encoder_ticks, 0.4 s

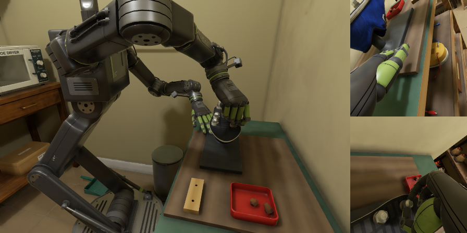R joints 110 36 -118 104 71 -91 126, 511 -235 153, 1 1 -100, 53 -85 0, 5, tips 18 32 106, 18 60 108, 6 44 65, -10 42 57, -22 41 52. L joints 30 30 -44 104 63 -62 -29, 431 38 -4, 5 -15 -99, -31 94 -16, 29, tips 56 -104 74, 26 -141 100, 4 -153 102, -18 -145 97, -40 -123 85. Torso joints 398. Base. Camera 364 -771 400, -5 92 -38, 100 5 -2
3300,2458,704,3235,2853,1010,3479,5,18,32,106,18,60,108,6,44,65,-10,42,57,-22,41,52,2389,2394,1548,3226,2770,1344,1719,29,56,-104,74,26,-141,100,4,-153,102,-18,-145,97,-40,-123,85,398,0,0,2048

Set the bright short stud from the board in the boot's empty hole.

3262,2304,686,2931,3163,837,3858,0,18,34,104,19,54,105,6,45,65,-10,43,57,-21,41,53,2404,2384,1529,3211,2751,1308,1739,13,56,-103,74,26,-140,100,5,-129,122,-18,-145,97,-40,-123,85,397,0,0,2048
